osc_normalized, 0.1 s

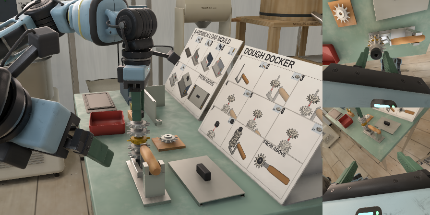R 466 -84 235, 26 71 -65, 92 -38 -5, 110. L 542 286 149, -1 -1 -100, -10 -100 1, 39. Camera 590 -498 434, 1 94 -33, 100 -1 -1

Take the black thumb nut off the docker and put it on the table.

[0.000, 0.000, 0.000, 0.000, 0.000, 0.000, -1.00, 0.000, 0.000, 0.000, -0.001, -0.007, -0.327, 0.29]
